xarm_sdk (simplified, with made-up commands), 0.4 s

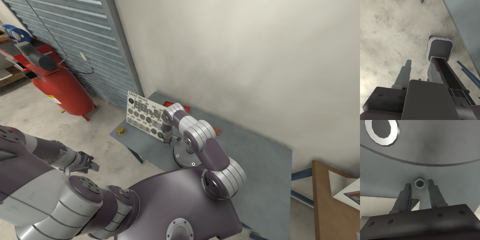R 447 -38 34, -1 0 -100, -89 46 0, 38. L 266 362 318, 1 0 -100, -6 -100 0, 40. Base. Camera 14 -16 928, 57 -15 -81, -25 -97 0
right.set_servo_cartesian([447.0, -38.4, 33.8, 179.8, -0.2, -117.5])
right.set_gripper_position(343)
left.set_servo_cartesian([265.6, 362.1, 317.8, -180.0, -0.4, -3.3])
left.set_gripper_position(363)
base.move(0.0, 0.0, 0.0)

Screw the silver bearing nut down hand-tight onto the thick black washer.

right.set_servo_cartesian([447.8, -38.0, 13.2, 180.0, -0.2, -124.5])
left.set_servo_cartesian([265.2, 362.1, 317.8, -179.9, -0.4, -3.3])
base.move(0.1, 0.0, 0.0)
